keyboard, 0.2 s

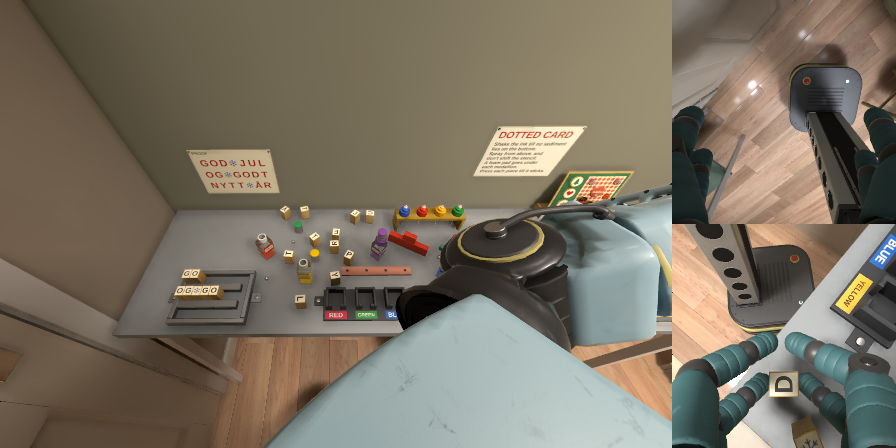R 325 543 213, -45 81 -37, -64 0 77, 4, tips 19 -12 129, 19 8 128, -19 18 131, -19 -18 131. L -346 299 -100, 0 100 0, 70 0 71, 112, tips 19 66 131, 19 -66 131, -19 -66 131, -19 66 131. Base. Head -46 50. Camera 596, 0 77 64, 100 0 0

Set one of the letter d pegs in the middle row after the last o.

R> a28 r26 w1 q7 z13 thumb 0 -3 1 index 0 5 2 middle 0 4 1 ring 0 -4 1
